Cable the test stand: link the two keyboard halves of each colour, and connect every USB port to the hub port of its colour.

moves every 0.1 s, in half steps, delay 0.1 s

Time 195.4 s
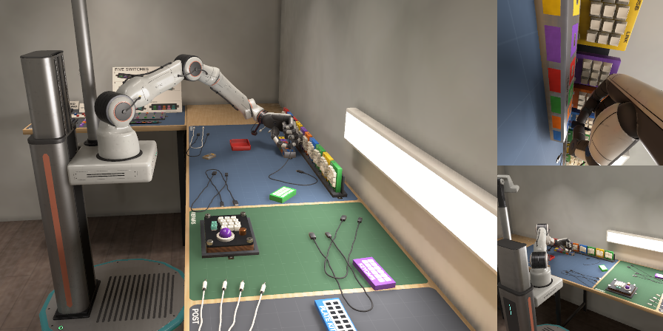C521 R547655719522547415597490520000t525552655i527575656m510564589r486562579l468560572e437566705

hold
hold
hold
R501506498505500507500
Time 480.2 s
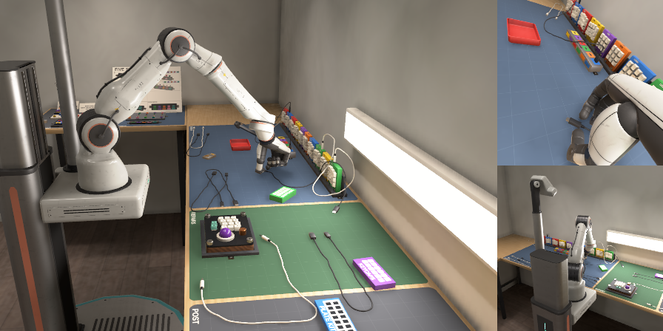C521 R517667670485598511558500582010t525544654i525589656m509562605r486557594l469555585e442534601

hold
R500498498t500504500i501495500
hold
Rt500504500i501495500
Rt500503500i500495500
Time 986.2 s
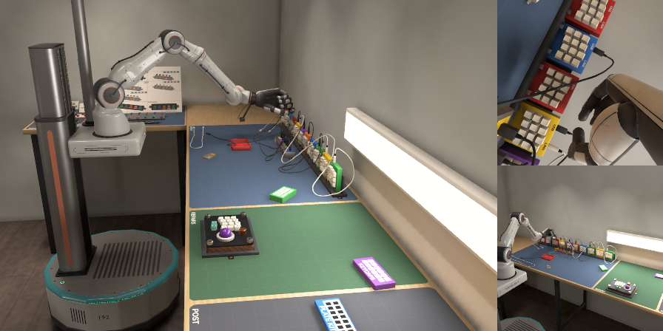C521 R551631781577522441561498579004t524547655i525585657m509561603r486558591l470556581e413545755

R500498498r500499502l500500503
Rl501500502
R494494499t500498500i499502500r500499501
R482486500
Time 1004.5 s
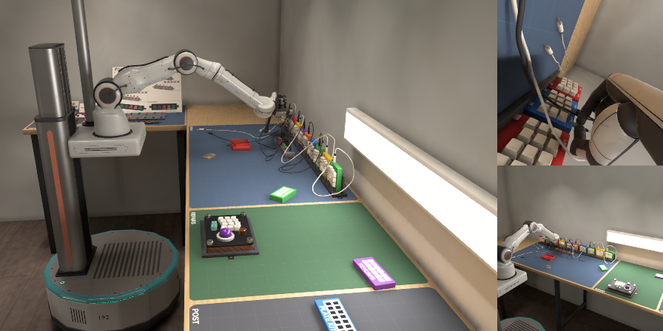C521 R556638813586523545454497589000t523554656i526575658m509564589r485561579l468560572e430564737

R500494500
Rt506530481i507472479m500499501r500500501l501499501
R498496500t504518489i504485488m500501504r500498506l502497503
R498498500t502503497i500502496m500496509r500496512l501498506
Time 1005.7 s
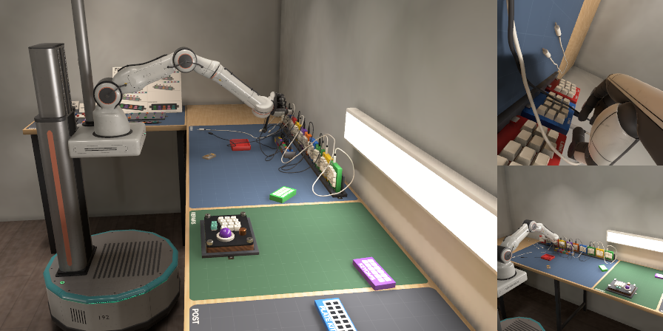C521 R553637811586523545455497589004t525548655i526585657m509562605r486557593l470556584e429562737

R452464473
R459464477
R478480488498500500500
hold
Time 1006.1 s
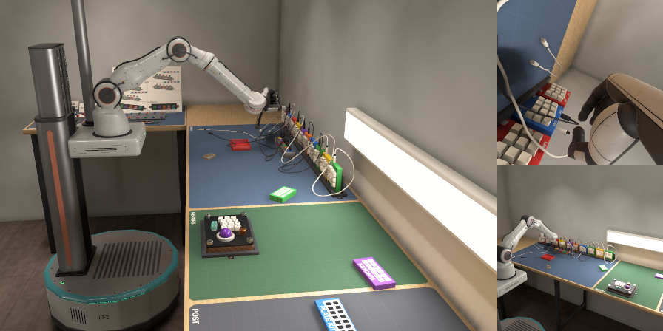C521 R545631807586523545455497589003t525549655i526585657m509562605r486557593l470556584e424551734

R498500500500500500500
hold
hold
R484484498t499497500i499503500
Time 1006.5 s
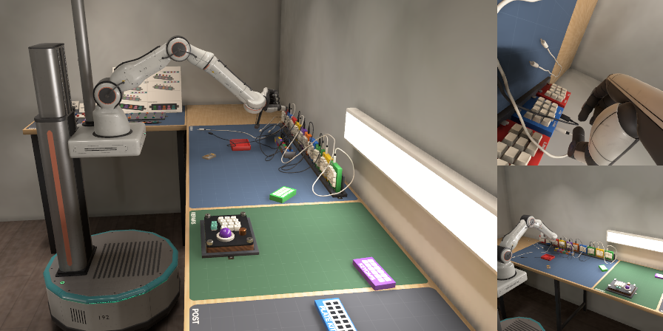C521 R545631807587523544455497589003t525549655i526585657m509562605r486557593l470556584e423550734

R466472498500500502500
R442462501497502508500t500497500
R426464503494504517500i500501500
R418470508493506527500
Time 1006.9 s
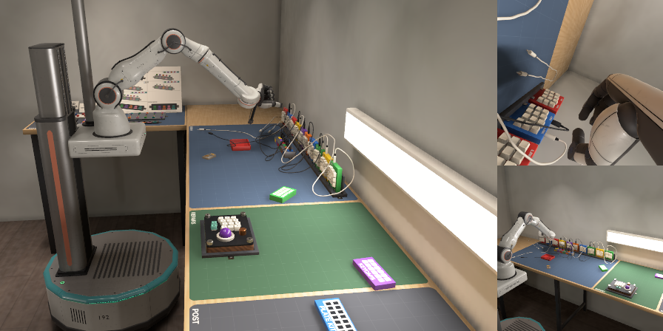C521 R536626807586527543456497590007t524546655i525587657m509562605r486557593l470556584e418542734

R419480510492506533500
R423488513490506535500
R427492515490508537500
R429498515490508537500
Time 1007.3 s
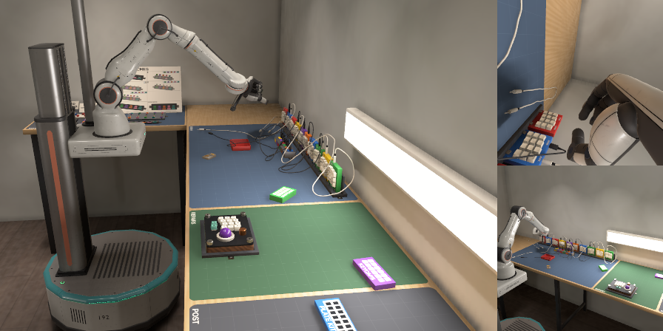C521 R518624809579549537462492592008t525545655i525588657m509562605r486557593l470556584e404528735

R431502514490506535500
R431504516490506535500
R433504516490506535500
R433508516490506535500
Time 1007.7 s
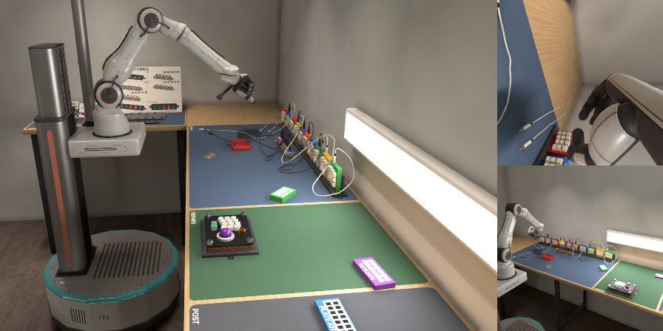C521 R503626813565571528470490595008t525545655i525588657m509562605r486557593l470556584e394521736

R437510516490506535500
R437512516490508537500
R439512515490508537500
R439514515490506535500
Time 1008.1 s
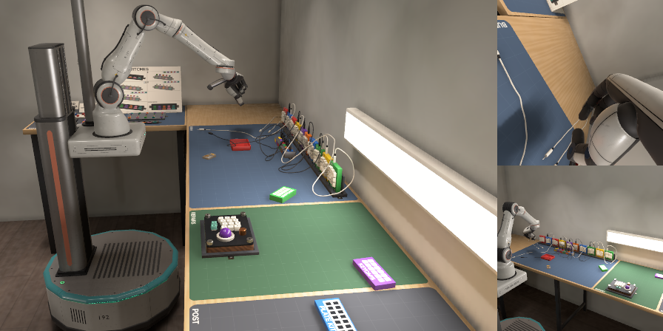C521 R488629816545587519478490597008t525545655i525588657m509562605r486557593l470556584e390519738

R438516518490506535500
R439520515492508535500
R439522515492508535500
R441524515490508535500
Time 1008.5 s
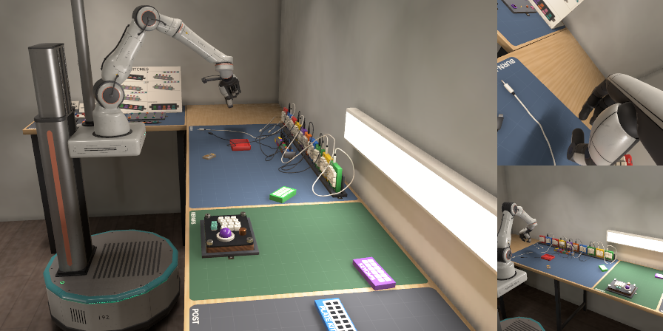C521 R474634819521597510486493599008t525545655i525588657m509562605r486557593l470556584e389520741

R442526517490508535500
R444530517492506535500
R443536515492506535500
R445546515492508533500
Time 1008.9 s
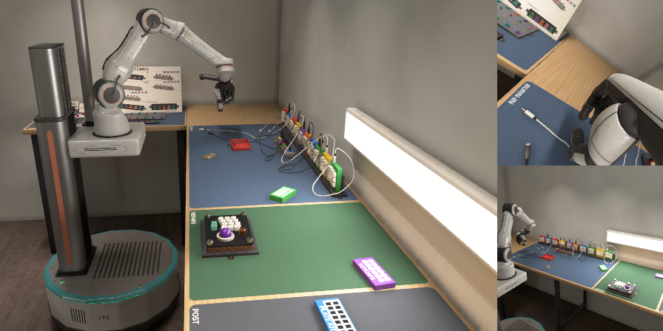C521 R460641823495600503493497600008t525545655i525588657m509562605r486557593l470556584e393523745

R451552514493506527500
R467552508498504514500
R480544502
R490524499
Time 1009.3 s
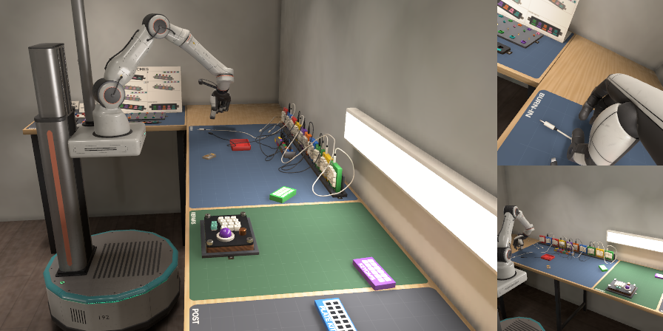C521 R450653826479598499497501600008t525545655i525588657m509562605r486557593l470556584e398528750

R498506498500500500500
R500498498
hold
R494498497
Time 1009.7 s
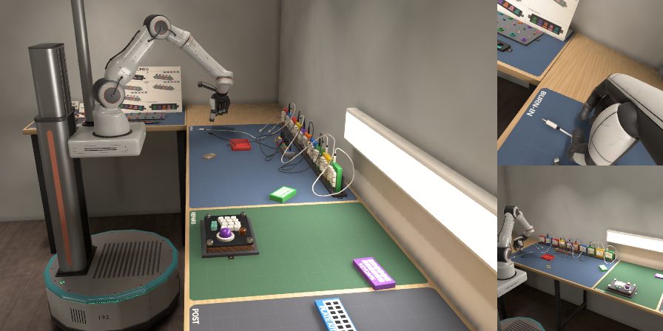C521 R450655826479598499497501600008t525545655i525588657m509562605r486557593l470556584e399529751

R477508497
R459518497502502500500
R451528496502504500500
R453532494500506500500
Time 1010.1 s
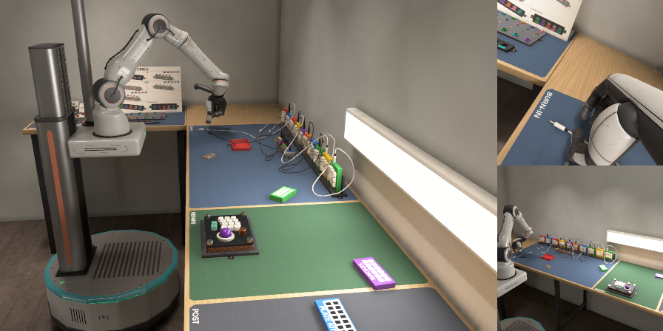C521 R444658826479598499498500600008t525545655i525588657m509562605r486557593l470556584e397528751

R465534496
R479534496502504500500
R492528497
R498518496
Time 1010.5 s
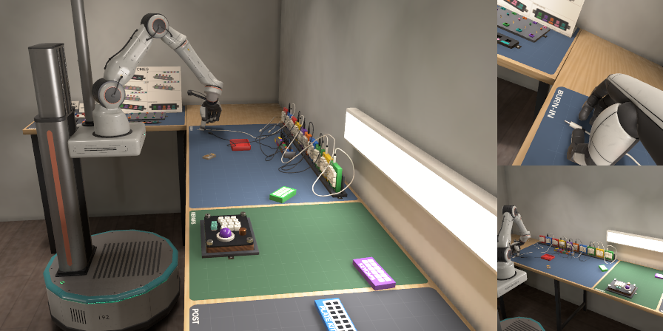C521 R438666825479598500501500600008t525545655i525588657m509562605r486557593l470556584e396528752

R498512498
R498508498
hold
hold
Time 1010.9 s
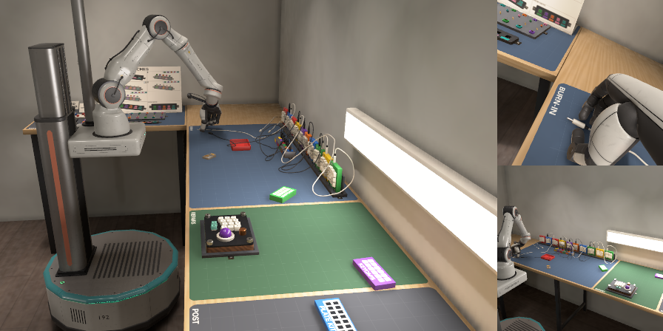C521 R438668825479598501501500600008t525545654i525588657m509562605r486557593l470556584e397529753

Rt500503500i500497500
Rt500505500i501495500
hold
Rt500503500i501495500
Rt500502500i500495500
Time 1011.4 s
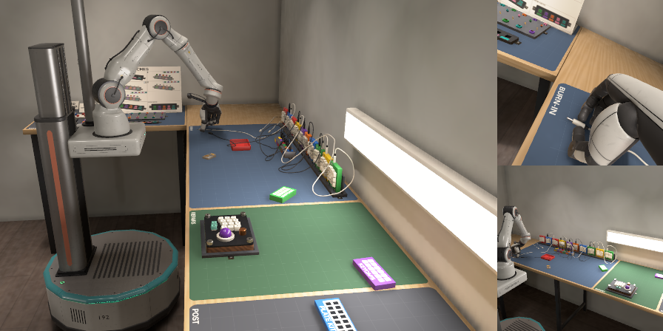C521 R438668825479598501501500600001t525550654i526583657m509562605r486557593l470556584e397529753

Rt500502500i500495500
Rt499503500i500495500
Rt499504500i500495500
Rt500499500i500499499
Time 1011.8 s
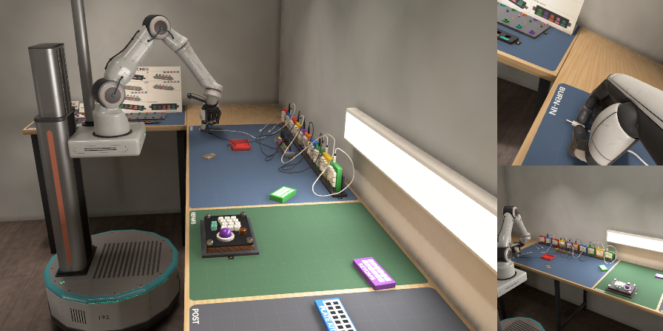C521 R438668825479598501501500600000t524552655i526578657m509562605r486557593l470556584e397529753

Rt501501499i501498498m500500499r500500499
Rt501503498i501496497m500500496r500501497l500501497
Rm500500495r500500496l501500496
Ri500497499m500500495r500500496l501501496
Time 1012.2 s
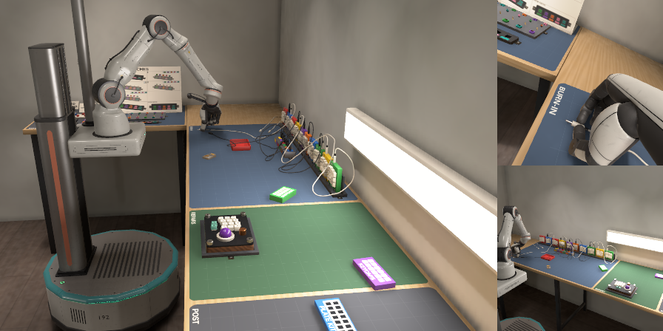C521 R438668825479598501501500600000t525552654i527577656m509562603r486558591l469556582e397529753

Rm500500496r500501496l501501497
Rm500500497
Rt500504499l500500499
R500492498m500500501r500500501l500499501
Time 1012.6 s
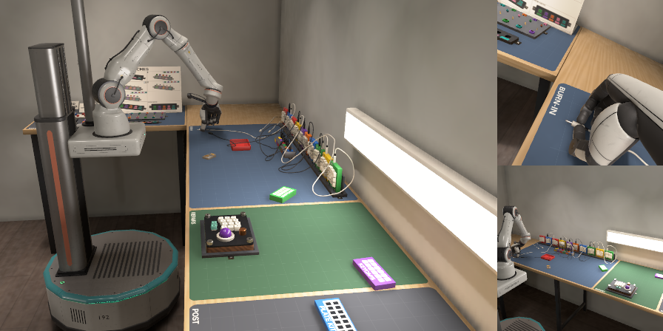C521 R438668825479598501501500600000t525553654i526576656m509562598r486558587l470557579e397529753

R500484498m500500502
R498476498i501496498m500500502r500500502l501500502
R498470498t501504498i501495498
R503460496t501505498
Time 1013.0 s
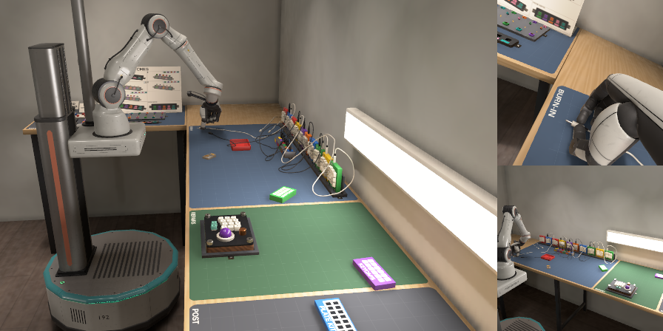C521 R438665825479598501501500600000t525553654i527577657m509562599r486558589l470556580e396528752

R509450491t501506497i501494497r500500499l500500499
R516436484t501507497i501493497m500500499r500500498l500500498
R523422477m500500498r500500497
R532414466499500494500t501508496i501492496m500501497l500500498
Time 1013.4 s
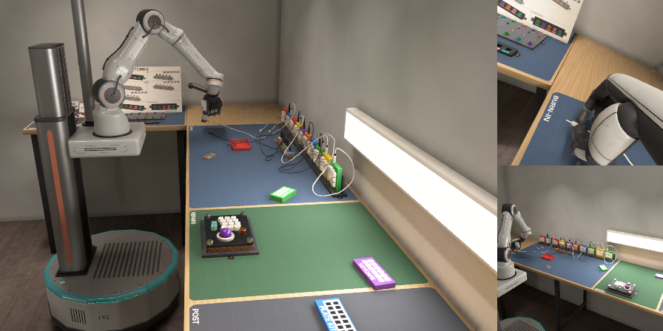C521 R441653823480598501502499600000t525553655i526576657m509562599r486558588l470557579e392524748

R539414457499498488500t501509496r499501498
R544420450500498484500i502492495m500500499
R550426446502498482500t501510495i502491495
R551434439502498480500t501511495
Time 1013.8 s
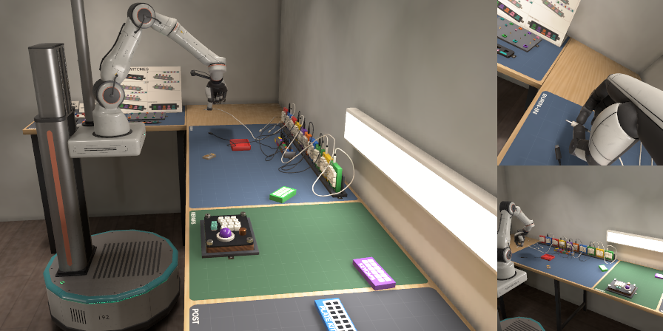C521 R450635813489599502501498600000t525553655i527576657m509562596r486559586l469557578e385517740

R555442435499498476500i501490494r500500501
R556450433499498476500i502489494m500500501
R558454431501498476500t501512494
R560460428501498474500t502513493i503488493
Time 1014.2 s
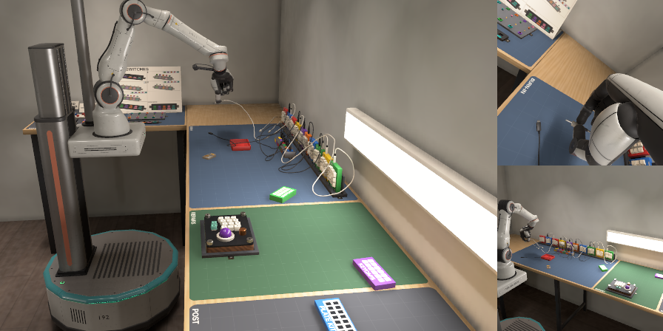C521 R464623799507600503499497600000t525553655i527576657m509562597r486559586l469557578e378513733

R560464426501500472500
R560470426501500472500t501514493i501487492m500500499r500500499
R561472424501498472500
R563478422501498472500t502515492i501486491
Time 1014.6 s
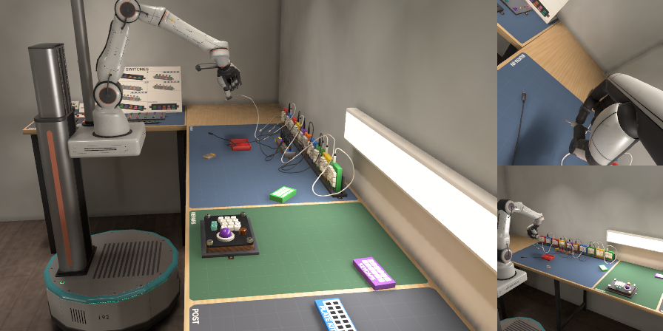C521 R478616784527596505498496600000t524553655i527576657m509562597r486559586l469557578e375511727

R563480424501500472500
R563484424501500472500t503516491i503485491m500500499l501501499
R563486424500500470500
R565488424500500470500t502517491i502484490m500500499r500501499
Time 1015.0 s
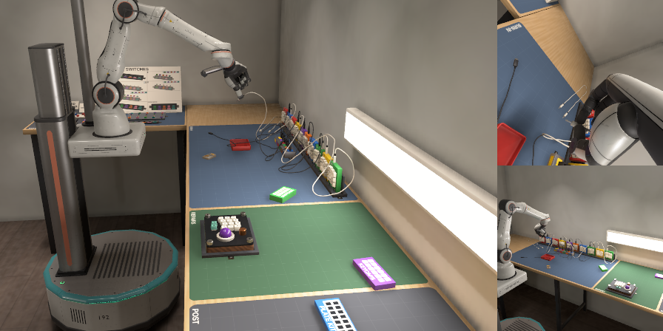C521 R494611767547588507495495600000t525553655i529576657m509562596r486559585l469557577e375511723

R565490424500500470500t502518490m500500499
R567494423500498470500t503519490i500483489r500501498
R565496424501500472500t504519489m500500499l500500499
R565498424503500471500t505520489i502482488
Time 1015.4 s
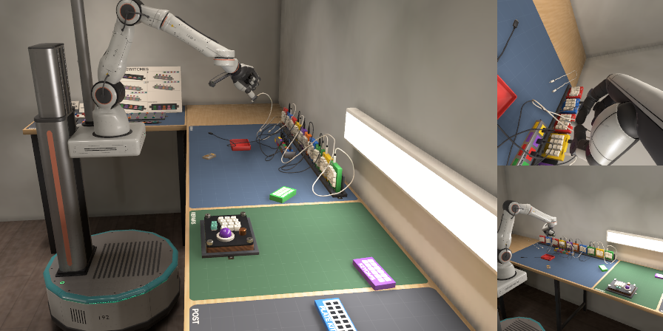C521 R510609750565576508493495600000t523553655i527576657m509562595r486560584l469558576e380513719

R568500425502500469500t505521488
R570504425500500470500m500501499
R572506425500500470500
R572510427502500469500t505522487i504481488
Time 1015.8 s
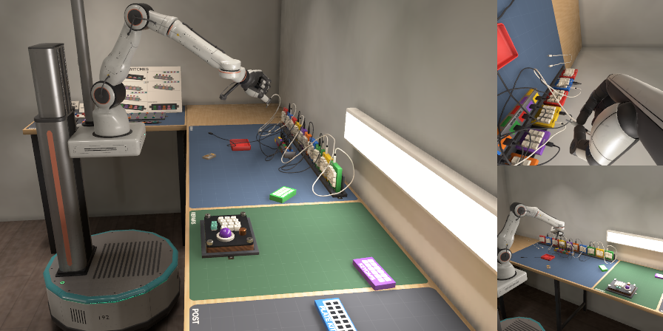C521 R526609734579560510491495599000t524553655i526576657m509563594r486560583l469558576e390517713

R572514427502500469500
R572518431501500472500t505523486i504480487m500500499r500500499l501501499
R573522435501500472500t505524486i504479486
R575530439501500474500
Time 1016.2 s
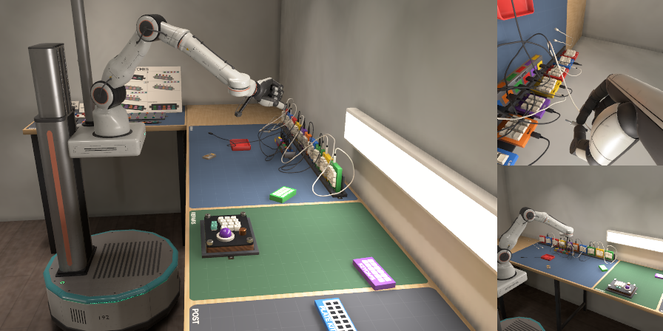C521 R543612718590543512489496599000t524554655i527576657m510563593r486560583l469558575e403527705

R576536443501500476500t505525485i504478485r500501499
R577544450502500480500
R572550463502500486500t506526484i505477484m500500499l500500499
R560548477501502492500
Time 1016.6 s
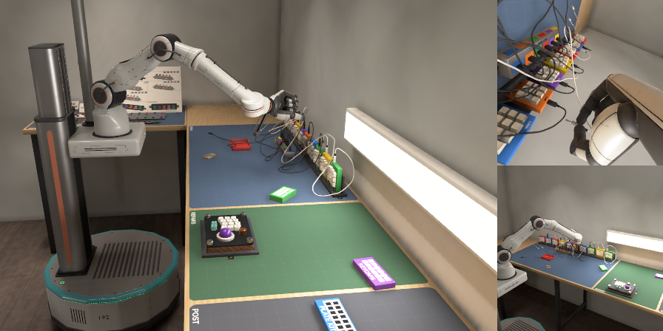C521 R560621706595528513487497599000t524554655i527576657m510563592r486560582l470559575e417545696

R543540489
R528530499t506528483i505476484m500500499r499500499
R519522504
R509510505t507528482i506475483
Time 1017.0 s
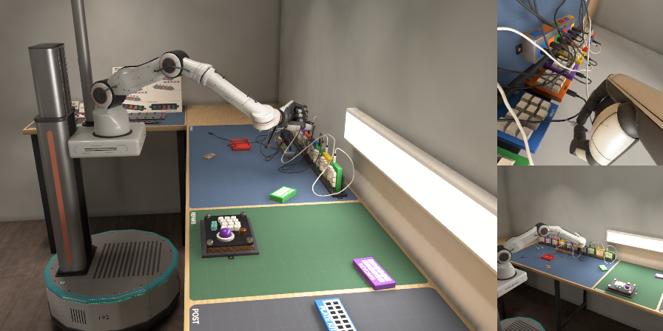C521 R569629704596526513488497599000t524554655i527576657m510563591r486560582l469559574e425561693

Rt506525484i505478485m500501498r500501498l500501499
Rt505521487i504481488m500501497r500501497l500501497
R498498500t504517490i503485491m500501497r500501497
Rt504515492i502487493r500501498
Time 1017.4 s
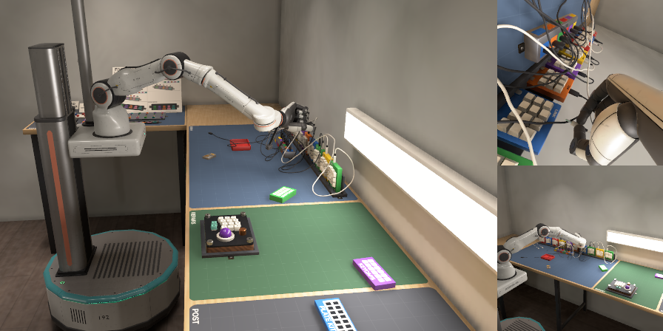C521 R570630704596526513488497599000t524554655i526576657m510564589r486561579l469560572e426563694

Rl501500500
hold
hold
Rt504516491m500500501r500500501l500500501
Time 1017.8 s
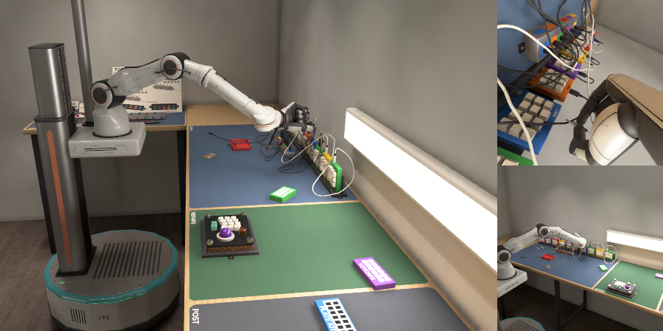C521 R570630704596526512488497599000t524553655i526576657m510564588r486561578l469560571e426563694

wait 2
R498480502
R498464502
R500454502t504517490i503486492l501500500
R502458502t504516491i503487493
